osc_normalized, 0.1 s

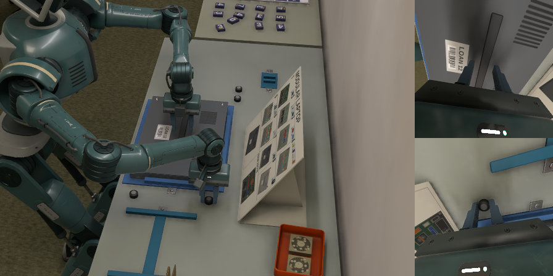R 537 -245 9, 1 -1 -100, -100 -1 -1, 24. L 421 6 53, 1 0 -100, 100 2 1, 42. Base. Camera 658 -1420 1220, -8 76 -64, 99 12 2

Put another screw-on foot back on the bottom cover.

[0.000, 0.000, 0.000, 0.000, 0.000, 0.000, 0.61, 0.043, 0.090, 0.046, 0.000, -0.001, 0.264, 0.24, 0.000, 0.000, 0.000]
